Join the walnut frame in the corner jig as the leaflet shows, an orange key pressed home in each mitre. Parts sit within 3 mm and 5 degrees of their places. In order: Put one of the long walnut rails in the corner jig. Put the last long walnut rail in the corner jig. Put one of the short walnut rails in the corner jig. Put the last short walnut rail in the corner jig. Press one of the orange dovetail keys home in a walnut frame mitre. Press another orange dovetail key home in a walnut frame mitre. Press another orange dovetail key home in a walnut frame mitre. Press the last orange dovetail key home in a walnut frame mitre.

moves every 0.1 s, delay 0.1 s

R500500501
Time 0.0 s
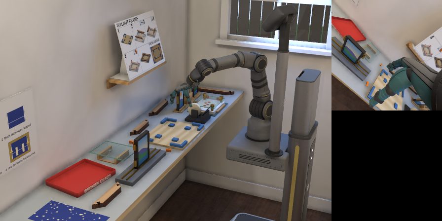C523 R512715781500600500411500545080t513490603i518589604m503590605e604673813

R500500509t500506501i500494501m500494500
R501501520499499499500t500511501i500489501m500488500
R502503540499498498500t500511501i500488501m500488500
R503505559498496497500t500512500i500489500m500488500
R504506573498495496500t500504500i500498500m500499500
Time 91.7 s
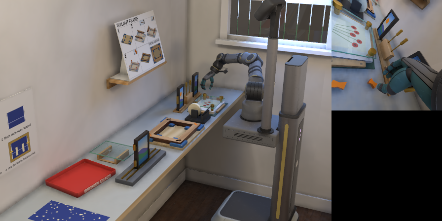C523 R564772999500600500406500467025t512520604i518559605m504559605e628711948

R498504500
R499501500
hold
hold
hold
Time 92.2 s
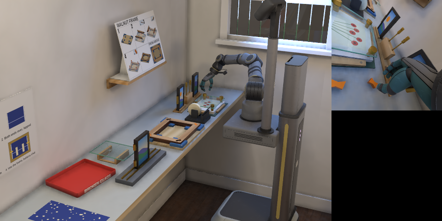C523 R564773999500600500406500467025t512520604i518559605m504559605e628712948

hold
R501508498
R502516497500501500500e502501500
R503524497
R502526498t500502500i500498500m500498500
R501523498t500504500i500496500m500496500
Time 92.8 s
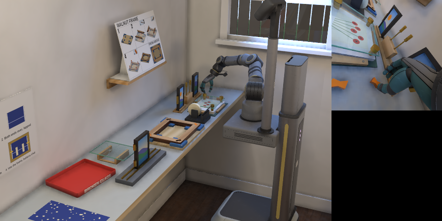C523 R564778999500600500405500468025t512520604i518559605m504559605e628713949

R500517499m500496500
R500510499t500504500i500496500m500496500
Rt500503500i500496500m500496500
Rt500503500i500496500m500496500
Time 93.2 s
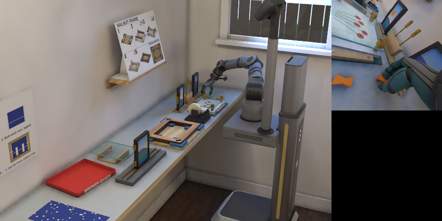C523 R564783999500600500405500468017t513525604i518554605m504554605e629715949

Rt500503500i500496500m500496500
Rt500503500i500496500m500496500
Rt500503500i500496500m500496500
Rt500503500i500495500m500495500
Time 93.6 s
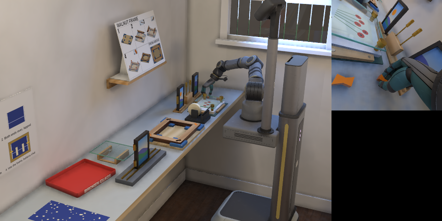C523 R564783999500600500405500468009t513528604i518550605m504550605e629715949

Rt500499500i500498500m500497500
Rt500504499i500498499m500500499
Rt501508498i500497498m500500499
hold
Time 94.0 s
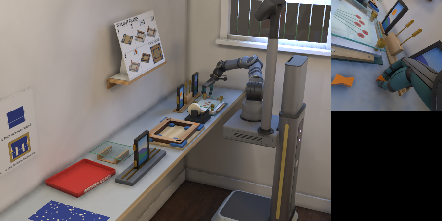C523 R564783999500600500405500468007t513528604i518548605m504549605e629715949

Ri499496499m500497499
hold
hold
R500487500500501500500t500506498
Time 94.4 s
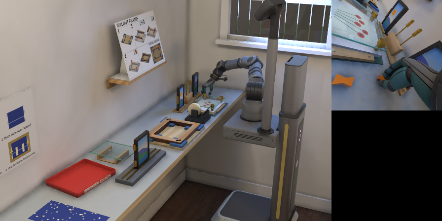C523 R564783999500600500405500468006t513529604i517548605m503548605e629715949

R500471500500503500500
R499449498500506499500
R498432495500510499500
R494422487500514498500e503450472
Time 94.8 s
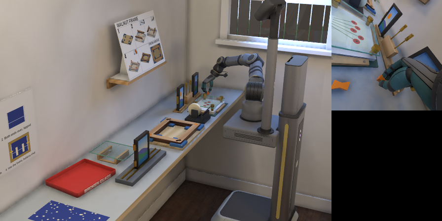C523 R564771999501600501404501473006t513529604i517548605m503548605e630708946

R490421476500517498500e502444464
R485428461500520497500
R480439447500521497500
R475456434499523497500
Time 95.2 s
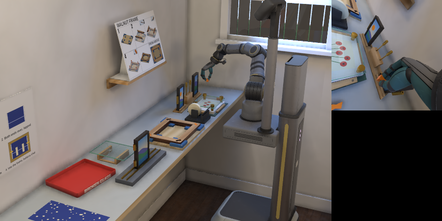C523 R561748991503600501400503492006t513529604i517548605m503548605e631690933

R472471428499523497500e486447426
R474486432499522497500e479458428
R478495441499519498500e474468433
R482500449499516498500e464477432
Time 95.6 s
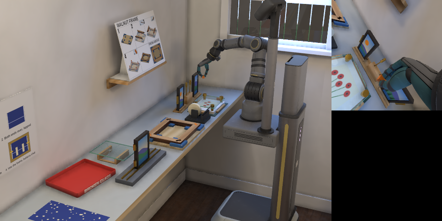C523 R553740970506600500402506516006t513529604i517548605m503548605e626675911

R483503453498515497500e442485421
R483504454498515497500e431496415
R481503455498516498500e436507417
R481500454499516499500e453515423
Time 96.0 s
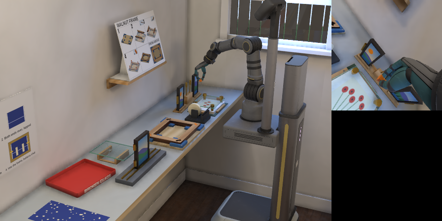C523 R547741955509600497406509532006t513529604i517548605m503548605e607672886

R478498446499519499500e467524422
R474499435499523498500e476534417
R469501426498525497500
R466504423498527497500
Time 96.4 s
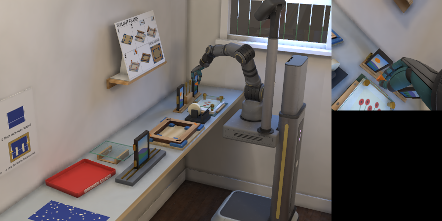C523 R540741936509599494416511553006t513529604i517548605m503548605e598681861

R463510424498527498500
R459516427498526498500
R455524433497525498500
R451532439497524498500
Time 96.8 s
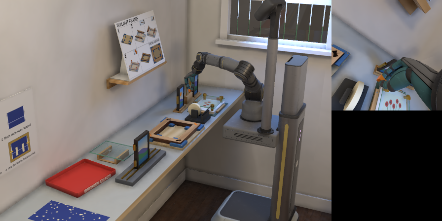C523 R528744912509599489434514574006t513529604i517548605m503548605e595697842

R447540448497523499500e473547483
R445547455497522499500
R446551463497519499500
R449551468497516500500
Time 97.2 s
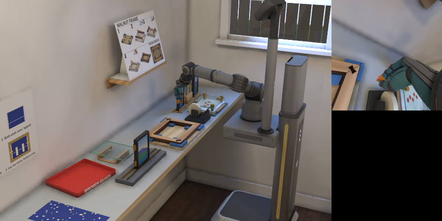C523 R511758897508598485454517587006t513529604i517548605m503548605e586711838

R459544476498512500500
R470535483498509501500
R482525490
R489516495499503501500
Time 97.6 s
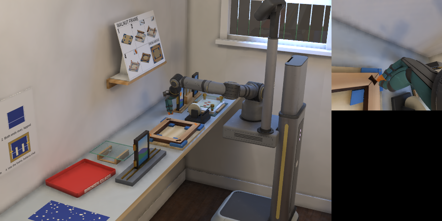C523 R500770890507598482464519591006t513529604i517548605m503548605e578719840

R495509498
R497504500
hold
hold
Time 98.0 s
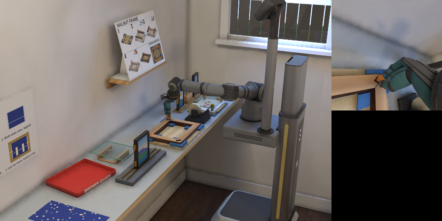C523 R498773889506598482465519592006t513529604i517548605m503548605e578721840

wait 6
R501499502
hold
hold
hold
R501502500502500501500
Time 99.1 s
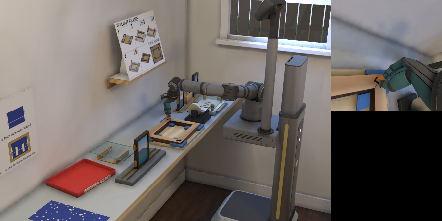C523 R498772889506598482465519592006t513529604i517548605m503548605e578720840

R501504500504500503500t499506498m500498499e505508493
R502505500505499503500e507511491
R502504500504499503500
R501503501
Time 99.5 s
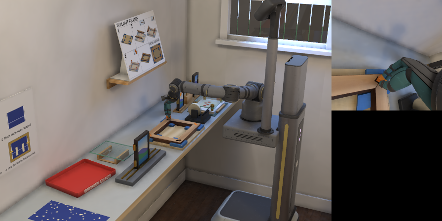C523 R499774889504599486464514592006t512529604i517548605m503548605e579723838

R500503501
R500503502
R500502503501500500500
R500502502504500501500
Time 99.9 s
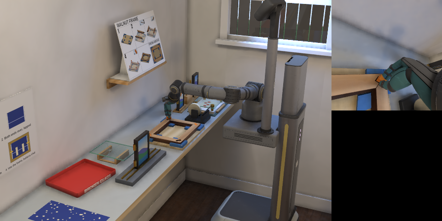C523 R499775889503599487464513592006t512529604i517548605m503549605e580724838

R500501501507500503500
R501501498510500504500
R501501498511500504500
R501502497510500503500
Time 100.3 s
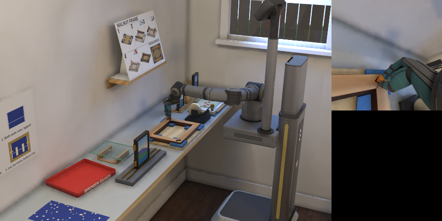C523 R499775889499600496463504593006t512529604i517547605m503548605e582727835

R501501498508500503500
R501501499505500502500
hold
hold
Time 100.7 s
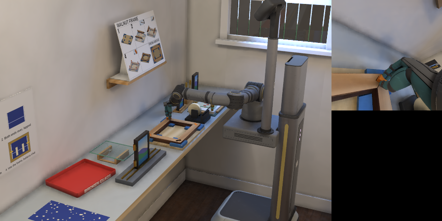C523 R499776889497600503463496593006t512529604i517548605m503548605e585730833

hold
Rt501505499i500497499
Rt500502500i500499500m500499500
Rt500499500i500501500m500501500
Rt500499500i500501500m500502500
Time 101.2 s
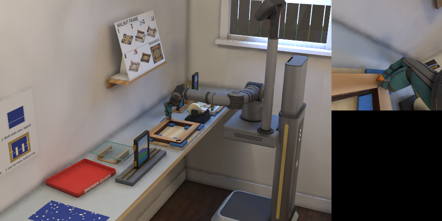C523 R499776889497600503463496593007t512528604i517548606m503549605e585730833

Rt500498500i500502500m500502500
Rt500498500i500503500m500503500
Rt500496500i500504500m500504500
Rt500497500i500505500m500504500
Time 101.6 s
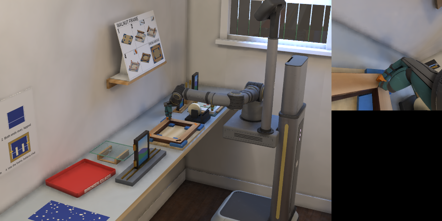C523 R499776889497600503463496593012t512526604i517551605m503551605e585730833

Rm500503500
Rt501500500
Rt501500500
hold
R500499501
R500496500498500499500
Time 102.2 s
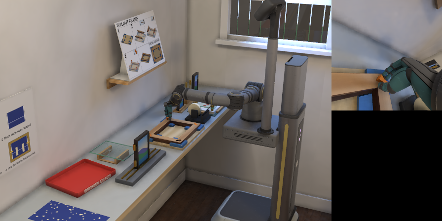C523 R499776889497600503463496593018t513524604i517555606m503555605e585730833

R501492498496500497500
R501491495494500496500
R502494492493500496500
R503499491
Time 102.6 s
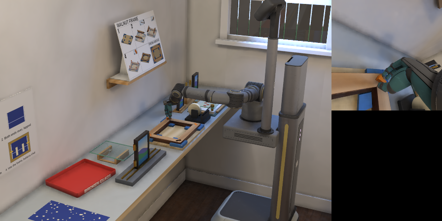C523 R499773887500600498463502593018t513524604i517555606m503555605e584727834

R503504492497500498500
R502506494
R501507497499500499500
R500508499
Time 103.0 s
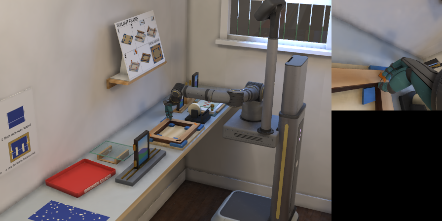C523 R500775885502600496463505593018t513524604i517555606m503555605e584727834

R500508500
R500508501
R501509500i501501500
R501511500
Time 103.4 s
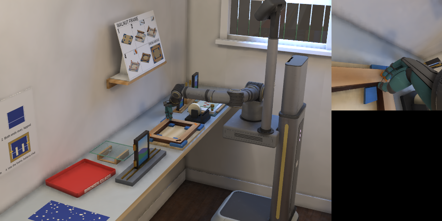C523 R500776885501600496463504593017t513524604i517554605m503554605e584727834

R501512500m500502501
R501512499e500507499
R501513499i500503501e500507499
Rm500503502e500507499
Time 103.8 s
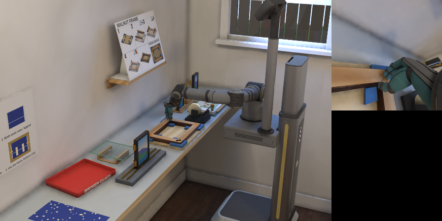C523 R500776885500600496463503593016t513524604i518553604m504553604e584728833

Ri500504502m500504502
hold
Rm500505502
Ri500505502m500505503
Rm500506503
R501510499i500506502
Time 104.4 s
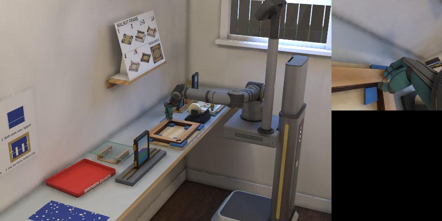C523 R500776885500600497463503593017t513524604i518554604m503553604e584729833

R503496501499501499500m500506503
R507479504500502500500i501506502m500507503
R521463512500505500500
R537450519500508500500t500497500i500503500m500503500e519479493
R552451525499511500500t500496500i499500499m500500498e524480491
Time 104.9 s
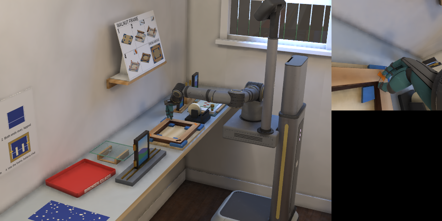C523 R503770886500600497466503594023t513524604i518559606m503560607e587724832

R560456529499513499500m500499498
R563462534499515499500m500499499
R563467540499516499500
R561473548499517499500e508489500
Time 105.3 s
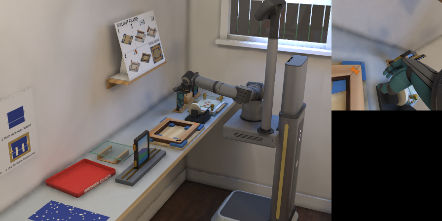C523 R521756895499600496479504598026t512520604i517559605m504559605e595719830

R558479555499518499500
R554485561499519499500
R550489565499520499500
R547493568499520499500
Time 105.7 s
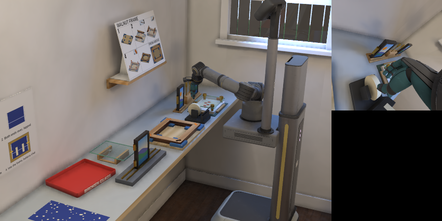C523 R539749912499600495498505600026t512520604i517559605m504559605e593715832

R545496570499521499500
R543498572499520499500e459486534
R542499572499521500500
R541500573499520500500
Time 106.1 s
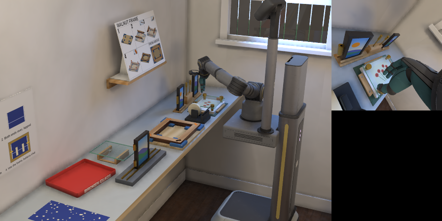C523 R552748933498600493520507598026t512520604i517559605m504559605e582710841

R540500573499520500500
R540501573499519500500
R540502573499519500500
R540506572500518500500e472491570
